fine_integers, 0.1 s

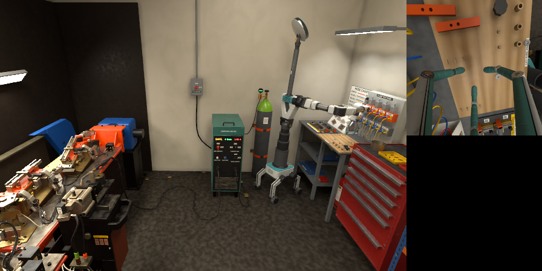R 371 -545 956, -7 4 -100, -38 92 6, 55, tips 0 -34 199, 29 16 199, -29 17 199. Base. Camera -2081 -1892 1830, 43 83 -36, 89 -46 0
37068,-54463,95578,6024,-30226,-812,5468,0,-3364,19934,2934,1640,19920,-2936,1708,19939,0,0,0

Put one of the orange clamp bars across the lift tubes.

33956,-59469,95568,-1346,-30559,-617,5496,0,-3348,19942,2967,1651,19925,-2963,1731,19945,-22,-2,-1
